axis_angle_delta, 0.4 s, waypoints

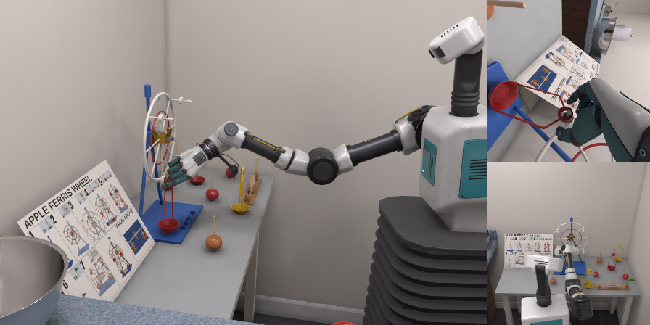R 809 -184 192, 82 -13 -56, 15 99 -1, 31, tips 15 15 124, 15 78 126, 6 44 74, -10 41 65, -22 39 59. Base. Camera 604 1148 738, -2 -94 -34, -100 0 4

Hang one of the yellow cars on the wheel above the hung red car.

position: -3.5 0.1 2.2; rotation: 0.08 -0.03 1.00 0.3; gripper: 3.1; thumb: 0.1 -0.1 0.0; index: 0.0 0.1 0.0; middle: 0.0 0.0 0.0; ring: 0.0 0.0 0.0; little: 0.0 0.0 0.0
base: 0.0 0.0 0.0
